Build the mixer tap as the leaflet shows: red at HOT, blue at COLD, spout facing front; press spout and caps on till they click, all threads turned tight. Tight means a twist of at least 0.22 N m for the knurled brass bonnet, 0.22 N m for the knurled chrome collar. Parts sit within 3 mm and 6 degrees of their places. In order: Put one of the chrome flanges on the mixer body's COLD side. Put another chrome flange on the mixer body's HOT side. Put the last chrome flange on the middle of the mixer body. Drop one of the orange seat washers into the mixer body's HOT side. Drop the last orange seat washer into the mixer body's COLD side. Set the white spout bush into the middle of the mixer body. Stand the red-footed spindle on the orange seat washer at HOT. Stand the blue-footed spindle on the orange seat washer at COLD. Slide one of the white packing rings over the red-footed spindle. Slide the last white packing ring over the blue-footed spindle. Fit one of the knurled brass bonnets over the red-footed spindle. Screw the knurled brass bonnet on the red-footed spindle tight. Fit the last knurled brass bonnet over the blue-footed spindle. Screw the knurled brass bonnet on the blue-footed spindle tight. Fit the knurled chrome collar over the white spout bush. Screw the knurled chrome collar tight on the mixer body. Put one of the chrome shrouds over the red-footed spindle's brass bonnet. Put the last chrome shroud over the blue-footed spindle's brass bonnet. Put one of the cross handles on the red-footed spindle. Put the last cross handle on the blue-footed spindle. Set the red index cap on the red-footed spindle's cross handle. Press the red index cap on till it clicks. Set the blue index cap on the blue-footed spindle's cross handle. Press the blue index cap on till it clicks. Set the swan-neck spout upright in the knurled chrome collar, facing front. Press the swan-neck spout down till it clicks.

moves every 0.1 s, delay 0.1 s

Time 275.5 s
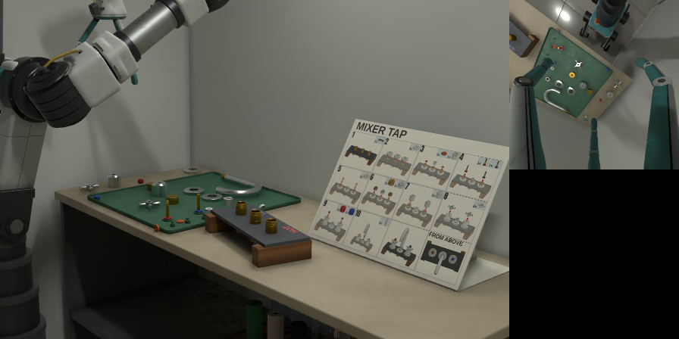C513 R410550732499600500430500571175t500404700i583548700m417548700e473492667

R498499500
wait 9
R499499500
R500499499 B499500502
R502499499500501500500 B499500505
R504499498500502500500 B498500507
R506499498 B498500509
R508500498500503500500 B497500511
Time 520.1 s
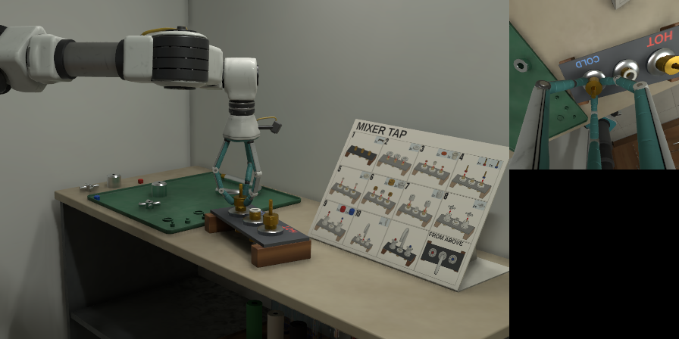C513 R493615680500600500465500406028t500480698i517510699m482511699e465525593

R498498499500546500500t500523492i471482487m528482487
R498498500500565500500t500524492i470483487m528481487
R499498500500572500500i469484486
R499498500500574500500t500525491i468483485m529479486
R499498500500575500500i467483485m530479486
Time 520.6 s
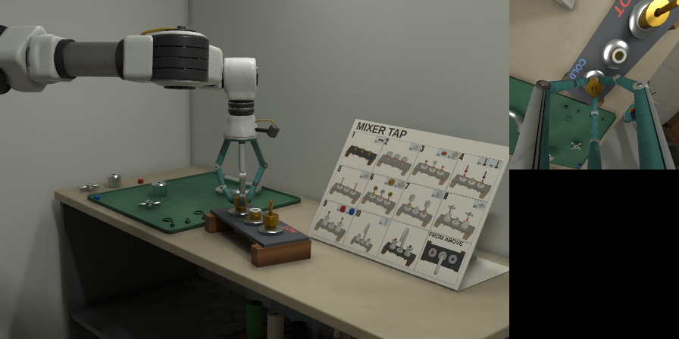C513 R493615680500600500412500453027t500480698i517509699m483512699e465525593

R499498500500575500500
R499498500500575499500t500528489i464481482m533476483
R499498500500575499500t500530488i460479480m536474481
R499498500500575499500
R499498500500575500500
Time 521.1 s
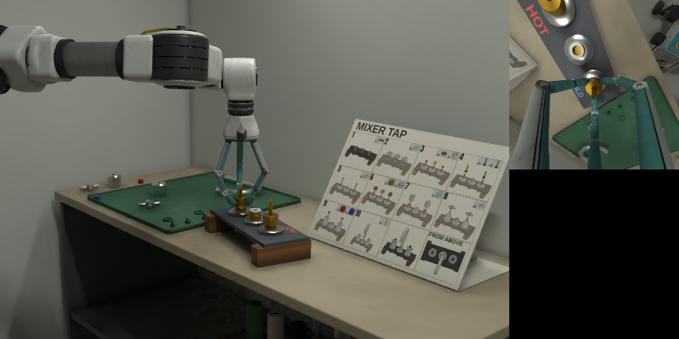C513 R492615680500600500417500556027t500481698i517509699m483512699e465525593

R500498500500575500500
R500498500500575500500
R500498500500575500500
R500498499500575500500
R500498499500576500500m535473481
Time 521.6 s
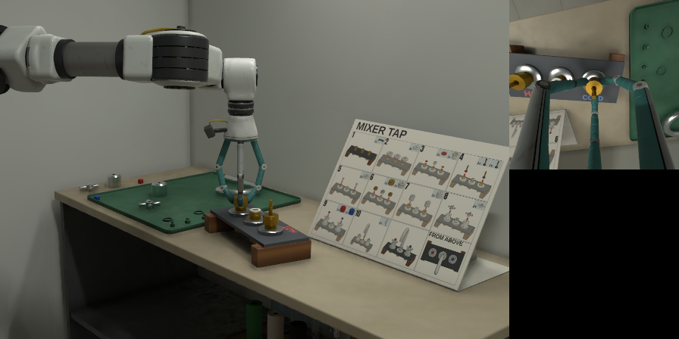C513 R492615680500600500509500600027t500480698i517509699m483512699e465525593

R500498499499576500500
R500498499499575500500
R500498499499575499500
R500498498500575499500
R499498498500575499500
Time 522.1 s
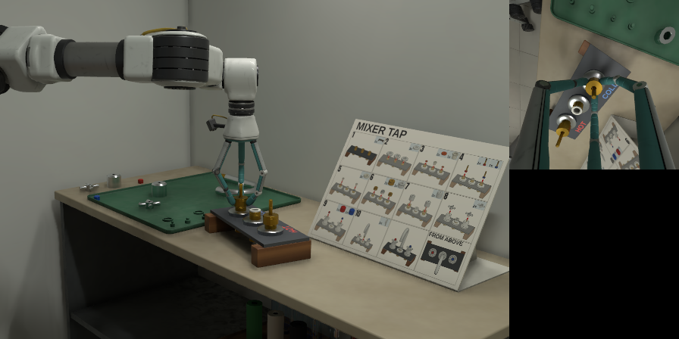C513 R492615680499600500588501548027t500480698i517509699m483511699e465525593

R499498498500575500500
R499498498500575500500
R499498498500575500500
R499498498500575500500
R499498498500571500500
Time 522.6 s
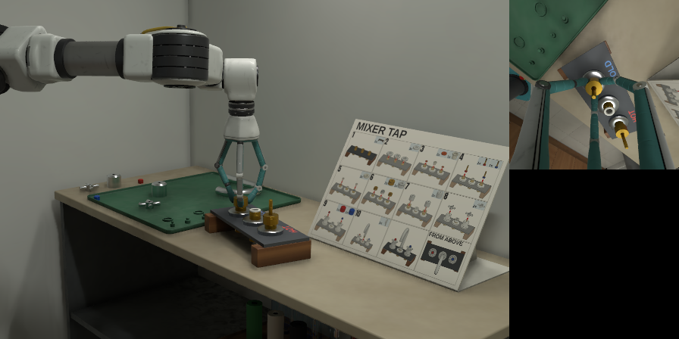C513 R493615680500600500578500437027t500480698i516509699m483511699e465525593

R498498498500551500500
R498498499500528500500t500530489i460480480m535473481
R498498499e501507501
Re501506501
hold
